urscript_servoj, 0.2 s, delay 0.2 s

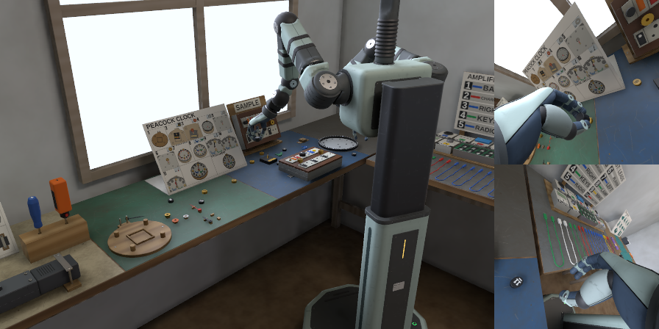R joints 108 -4 35 91 69 -35 111, 410 -175 113, 0 1 -100, -53 -85 -1, 32, tips 13 17 105, 20 62 105, 6 61 105, -8 34 55. L joints 135 7 7 131 41 15 60, 412 322 180, 0 -1 -100, -53 -85 1, 10, tips 13 -28 104, 20 -49 105, 5 -51 105, -8 -36 47. Torso joints 816. Base. Camera -1185 897 800, 87 -29 -40, -32 -95 -2
servoj([1.8842, -0.0666, 0.6122, 1.5960, 1.2070, -0.6096, 1.9344]) # right
rq_move(154) # right
set_thumb([0.013, 0.017, 0.105]) # right
set_index([0.020, 0.062, 0.105]) # right
set_middle([0.006, 0.061, 0.105]) # right
set_ring([-0.008, 0.034, 0.055]) # right
servoj([2.3587, 0.1228, 0.1179, 2.2881, 0.7186, 0.2660, 1.0532]) # left
rq_move(223) # left
set_thumb([0.013, -0.028, 0.104]) # left
set_index([0.020, -0.049, 0.105]) # left
set_middle([0.005, -0.051, 0.105]) # left
set_ring([-0.008, -0.036, 0.047]) # left
set_torso([0.816])
set_base([0.000, 0.000, 0.0000])

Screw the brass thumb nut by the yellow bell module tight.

servoj([1.8833, -0.0671, 0.6125, 1.5957, 1.2066, -0.6091, 1.9356]) # right
rq_move(153) # right
set_index([0.019, 0.062, 0.106]) # right
set_middle([0.006, 0.061, 0.106]) # right
set_ring([-0.008, 0.034, 0.056]) # right
servoj([2.2413, -0.0202, 0.3169, 1.9611, 0.9176, -0.4755, 1.7123]) # left
rq_move(255) # left
set_thumb([0.015, -0.046, 0.097]) # left
set_index([0.018, -0.041, 0.102]) # left
set_middle([0.005, -0.043, 0.101]) # left
set_base([0.000, 0.000, 0.0001])
